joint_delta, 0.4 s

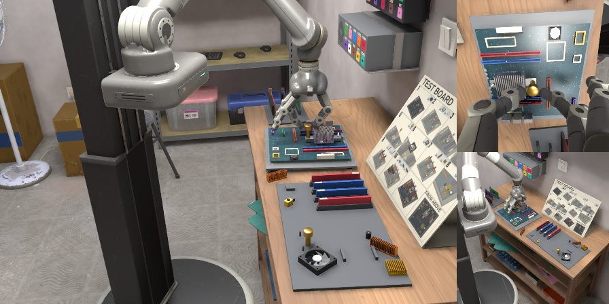R joints -82 59 -55 118 57 56 135, 433 276 94, 0 0 -100, -98 -20 0, 24, tips 0 -25 175, 30 104 172, 0 23 177, -30 102 173. Torso joints 879. Base. Camera 713 -1104 717, -33 83 -46, 94 34 -7

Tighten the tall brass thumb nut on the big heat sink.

R541451551502459441257505t500498501i500520485m500503501r500522485 B500500500
